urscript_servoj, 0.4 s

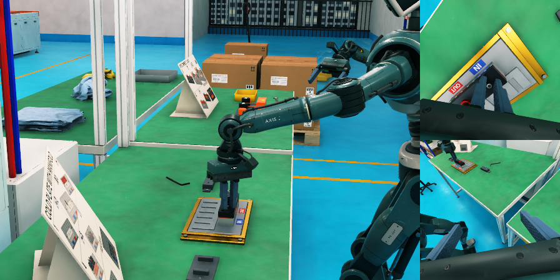R joints -16 65 30 121 -64 75 -49, 365 -287 270, 29 77 -57, 94 -35 0, 110. L joints 62 74 -77 56 92 -74 -61, 412 633 72, 0 0 -100, 67 75 0, 15. Torso joints 431. Base. Camera -86 1964 626, 37 -89 -26, -92 -39 2
servoj([-0.2878, 1.1293, 0.5235, 2.1105, -1.1179, 1.3078, -0.8551]) # right
rq_move(0) # right
servoj([1.0813, 1.2916, -1.3419, 0.9828, 1.6001, -1.2926, -1.0568]) # left
rq_move(221) # left
set_torso([0.431])
set_base([0.000, 0.000, 0.0000])

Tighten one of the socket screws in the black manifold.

servoj([-0.2874, 1.1300, 0.5226, 2.1101, -1.1177, 1.3075, -0.8549]) # right
servoj([1.0627, 1.2987, -1.3209, 1.0029, 1.5909, -1.2928, -0.5994]) # left
